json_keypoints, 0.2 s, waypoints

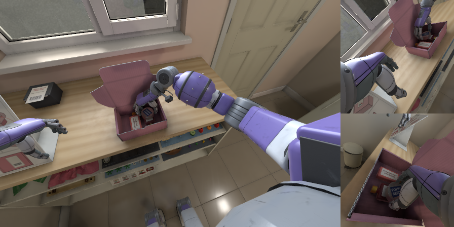R 484 -26 908, 1 0 -100, 23 97 0, 59, tips 15 10 125, 21 85 126, 4 84 126, -13 78 122. L 376 291 1012, 0 0 -100, -91 42 0, 68, tips 15 -5 125, 21 -89 126, 4 -88 125, -12 -88 122. Base. Head -18 54. Camera 111 -23 1389, 56 -18 -81, -31 -95 0
{"right": {"points": [483.3, -26.3, 1027.7, 474.7, -64.7, 907.6, 493.1, 12.5, 907.8], "thumb": [14.7, 10.3, 124.7], "index": [21.1, 85.1, 125.6], "middle": [3.6, 84.2, 125.9], "ring": [-12.8, 78.4, 121.5]}, "left": {"points": [376.9, 291.4, 1132.4, 336.3, 309.9, 1012.5, 416.5, 272.6, 1012.3], "thumb": [15.2, -5.3, 124.6], "index": [20.8, -89.2, 125.9], "middle": [3.9, -88.2, 125.4], "ring": [-12.4, -87.8, 121.6]}, "base": [0.0, 0.0, 0.000], "head": [-0.314, 0.945]}

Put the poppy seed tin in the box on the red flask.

{"right": {"points": [483.3, -26.3, 1048.7, 473.8, -68.5, 928.6, 494.0, 16.3, 928.9], "thumb": [14.7, 5.7, 124.6], "index": [21.1, 88.4, 125.6], "middle": [3.6, 87.5, 125.9], "ring": [-12.8, 87.4, 121.5]}, "left": {"points": [378.8, 290.8, 1133.4, 339.4, 308.4, 1013.5, 417.3, 272.9, 1013.3], "thumb": [15.2, -6.3, 124.6], "index": [20.8, -88.7, 125.9], "middle": [3.9, -86.2, 125.4], "ring": [-12.5, -87.0, 121.6]}, "base": [0.1, -0.1, 0.000]}
